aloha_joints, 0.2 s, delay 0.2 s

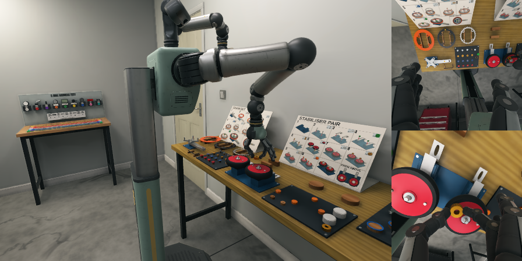R joints 100 37 -122 126 -66 -11 -135, 400 -186 123, 4 -4 -100, 64 -76 6, 20, tips 0 -20 144, 23 78 145, 0 18 146, -23 78 145. L joints -19 146 51 110 -82 54 -121, 431 225 527, 0 0 -100, 0 -100 0, 126, tips 0 76 145, 23 -74 147, 0 -74 147, -23 -74 147. Torso joints 868. Base. Camera -208 -980 495, 34 91 -24, 93 -36 -3
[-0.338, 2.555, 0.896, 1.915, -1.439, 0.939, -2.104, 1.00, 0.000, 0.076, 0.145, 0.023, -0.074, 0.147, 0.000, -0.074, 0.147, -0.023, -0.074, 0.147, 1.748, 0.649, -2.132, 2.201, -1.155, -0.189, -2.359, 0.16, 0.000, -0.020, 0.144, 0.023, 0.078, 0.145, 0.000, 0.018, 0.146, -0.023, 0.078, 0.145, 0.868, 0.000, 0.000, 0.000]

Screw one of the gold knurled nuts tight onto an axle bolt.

[-0.337, 2.557, 0.896, 1.912, -1.441, 0.941, -2.107, 1.00, 0.000, 0.076, 0.145, 0.023, -0.074, 0.147, 0.000, -0.074, 0.147, -0.023, -0.074, 0.147, 1.750, 0.527, -2.095, 2.256, -1.167, -0.194, -2.471, 0.04, 0.000, -0.010, 0.141, 0.023, 0.079, 0.145, 0.000, 0.002, 0.141, -0.023, 0.078, 0.145, 0.868, 0.000, 0.000, 0.000]
